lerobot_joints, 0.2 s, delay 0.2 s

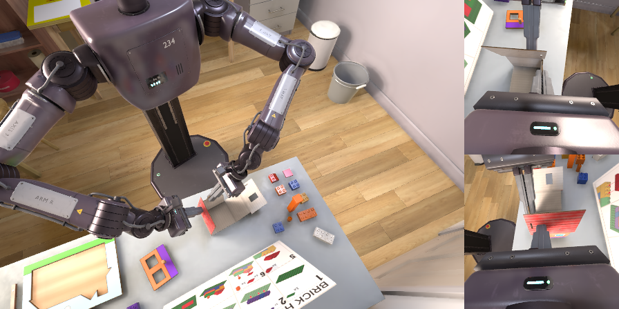R joints 66 67 -84 107 -45 18 -132, 463 -145 105, 10 70 -71, 99 -14 0, 0. L joints 74 31 -94 95 -42 11 53, 448 -81 96, -9 -70 -70, -99 15 -3, 1. Torso joints 676. Base. Camera 707 -181 851, -40 29 -87, 61 79 -1
{"right_j1.pos": 66.1, "right_j2.pos": 67.1, "right_j3.pos": -84.0, "right_j4.pos": 107.3, "right_j5.pos": -44.5, "right_j6.pos": 17.7, "right_j7.pos": -132.3, "right_grip.pos": 0, "left_j1.pos": 73.7, "left_j2.pos": 30.9, "left_j3.pos": -93.8, "left_j4.pos": 95.5, "left_j5.pos": -41.8, "left_j6.pos": 11.1, "left_j7.pos": 53.0, "left_grip.pos": 1, "t1.pos": 675.8, "forward.pos": 0.0, "left.pos": 0.0, "turn_left.pos": 0.0}

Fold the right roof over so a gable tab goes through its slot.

{"right_j1.pos": 65.8, "right_j2.pos": 66.0, "right_j3.pos": -84.0, "right_j4.pos": 107.3, "right_j5.pos": -44.1, "right_j6.pos": 16.7, "right_j7.pos": -131.7, "right_grip.pos": 0, "left_j1.pos": 73.9, "left_j2.pos": 29.8, "left_j3.pos": -93.5, "left_j4.pos": 93.4, "left_j5.pos": -43.0, "left_j6.pos": 13.1, "left_j7.pos": 53.7, "left_grip.pos": 0, "t1.pos": 675.8, "forward.pos": 0.0, "left.pos": 0.1, "turn_left.pos": 0.0}
